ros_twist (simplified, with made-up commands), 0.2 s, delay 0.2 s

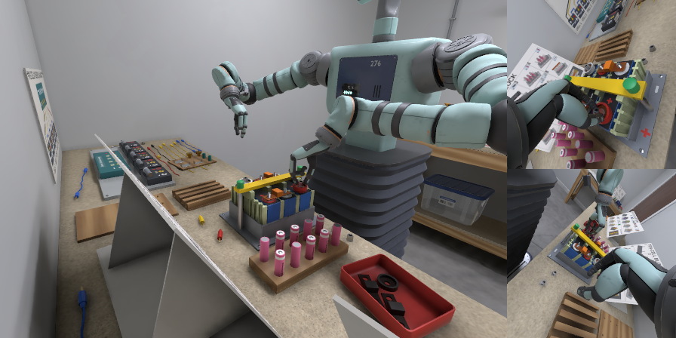R 391 -214 206, 0 0 -100, 17 99 0, 15, tips 13 20 104, 13 58 105, 5 36 62. L 370 52 126, -1 0 -100, -86 51 0, 4, tips 13 -27 105, 13 -52 105, 5 -36 62. Base. Camera 831 476 378, -55 -76 -34, -81 58 2

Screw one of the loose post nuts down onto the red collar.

right_twist: {linear: {x: 0.000, y: 0.000, z: 0.000}, angular: {x: 0.00, y: 0.00, z: 0.00}}
right_gripper: {position: 0.015}
right_thumb: {thumb_x: 0.000, thumb_y: 0.000, thumb_z: 0.000}
right_index: {index_x: 0.000, index_y: 0.000, index_z: 0.000}
right_middle: {middle_x: 0.000, middle_y: 0.000, middle_z: 0.000}
left_twist: {linear: {x: -0.002, y: 0.001, z: -0.001}, angular: {x: -0.01, y: 0.01, z: -0.68}}
left_gripper: {position: 0.000}
left_thumb: {thumb_x: 0.009, thumb_y: -0.056, thumb_z: -0.025}
left_index: {index_x: 0.014, index_y: 0.057, index_z: -0.025}
left_middle: {middle_x: 0.000, middle_y: 0.000, middle_z: -0.009}
cmd_vel: {linear: {x: 0.000, y: 0.000}, angular: {z: 0.00}}
